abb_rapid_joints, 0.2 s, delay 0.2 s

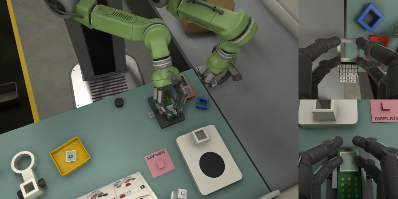R joints -52 -3 49 45 -13 -73 164, 529 172 71, 68 8 -73, 11 -99 0, 13, tips 18 -15 147, 18 14 147, -18 17 147, -18 -17 147. L joints 21 -9 49 70 55 -141 131, 462 344 84, 0 0 -100, 12 -99 0, 22, tips 18 18 145, 18 -20 146, -18 -20 146, -18 21 146. Torso joints 705. Base. Camera 843 -41 792, -45 18 -88, 29 96 5
T_ROB_R: MoveAbsJ [-51.6,-2.8,49.4,44.6,-13.3,-72.9,163.6], vmax, fine, tool0;
T_ROB_R: g_MoveTo 13.2;
T_ROB_R: Set_thumb [18.4,-14.8,146.9];
T_ROB_R: Set_index [18.4,14.4,146.7];
T_ROB_R: Set_middle [-18.4,17.1,147.1];
T_ROB_R: Set_ring [-18.4,-16.9,147.1];
T_ROB_L: MoveAbsJ [20.9,-9.4,49.3,69.6,54.6,-141.0,130.7], vmax, fine, tool0;
T_ROB_L: g_MoveTo 22.1;
T_ROB_L: Set_thumb [18.4,18.4,145.5];
T_ROB_L: Set_index [18.4,-19.7,146.0];
T_ROB_L: Set_middle [-18.4,-19.7,145.9];
T_ROB_L: Set_ring [-18.4,21.3,146.2];
Set_torso [705.0];
Set_base [0.0,0.0,0.0];

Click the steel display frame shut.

T_ROB_R: MoveAbsJ [-51.5,-2.8,48.7,44.6,-13.9,-71.2,163.2], vmax, fine, tool0;
T_ROB_R: g_MoveTo 13.6;
T_ROB_R: Set_thumb [18.4,-15.0,146.9];
T_ROB_R: Set_index [18.4,14.7,146.8];
T_ROB_R: Set_middle [-18.4,-0.9,140.1];
T_ROB_R: Set_ring [-18.4,1.1,140.1];
T_ROB_L: g_MoveTo 7.6;
T_ROB_L: Set_thumb [18.4,-5.1,134.0];
T_ROB_L: Set_index [18.4,17.3,125.0];
T_ROB_L: Set_middle [-18.4,15.7,126.4];
T_ROB_L: Set_ring [-18.4,-16.2,125.8];
Set_base [0.1,0.0,0.0];
